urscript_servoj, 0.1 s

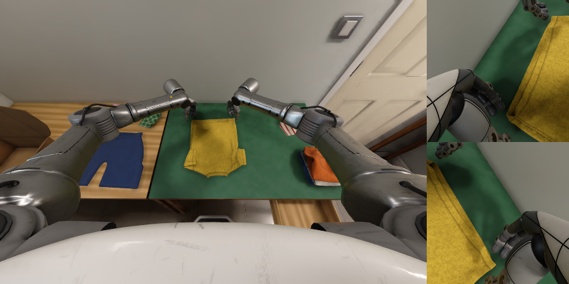R joints 58 29 -65 66 58 -57 20, 758 -126 849, -21 -12 -97, 84 48 -24, 37, tips 14 24 134, 25 77 136, 6 77 135, -11 78 131. L joints 58 34 -69 73 59 -55 25, 744 145 853, -21 11 -97, -85 47 23, 37, tips 14 -24 134, 25 -77 135, 6 -77 135, -11 -78 131. Torso joints 810. Base. Head 0 56. Camera 130 0 1496, 55 0 -83, 0 -100 0
servoj([1.0147, 0.4984, -1.1301, 1.1561, 1.0155, -0.9981, 0.3431]) # right
rq_move(164) # right
set_thumb([0.014, 0.024, 0.134]) # right
set_index([0.025, 0.077, 0.136]) # right
set_middle([0.006, 0.077, 0.135]) # right
set_ring([-0.011, 0.078, 0.131]) # right
servoj([1.0194, 0.5939, -1.2086, 1.2765, 1.0331, -0.9649, 0.4335]) # left
rq_move(164) # left
set_thumb([0.014, -0.024, 0.134]) # left
set_index([0.025, -0.077, 0.135]) # left
set_middle([0.006, -0.077, 0.135]) # left
set_ring([-0.011, -0.078, 0.131]) # left
set_torso([0.810])
set_base([0.000, 0.000, 0.0000])
set_head([0.0025, 0.9784])

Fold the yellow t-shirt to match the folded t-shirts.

servoj([0.9874, 0.5701, -1.0996, 1.2660, 0.9881, -0.9578, 0.3381]) # right
set_ring([-0.011, 0.078, 0.132]) # right
servoj([1.0011, 0.6563, -1.1810, 1.3588, 1.0138, -0.9234, 0.4164]) # left
set_ring([-0.011, -0.077, 0.131]) # left
